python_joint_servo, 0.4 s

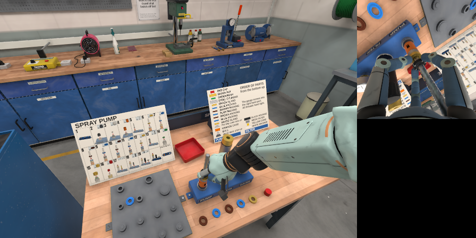R joints -5 4 128 46 26 -87, 404 116 134, 29 35 -89, 55 70 45, 27, tips 0 -19 144, 21 8 146, -22 8 146. Torso joints 200. Base. Camera 63 213 669, 78 2 -62, 3 -100 0
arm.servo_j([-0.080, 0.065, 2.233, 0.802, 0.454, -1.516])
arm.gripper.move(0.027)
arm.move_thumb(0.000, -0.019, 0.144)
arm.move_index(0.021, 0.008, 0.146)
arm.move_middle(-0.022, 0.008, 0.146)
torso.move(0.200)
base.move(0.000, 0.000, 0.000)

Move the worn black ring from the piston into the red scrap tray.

arm.servo_j([-0.080, 0.052, 2.233, 0.786, 0.462, -1.499])
arm.gripper.move(0.012)
arm.move_index(0.011, 0.007, 0.142)
arm.move_middle(-0.013, 0.007, 0.143)
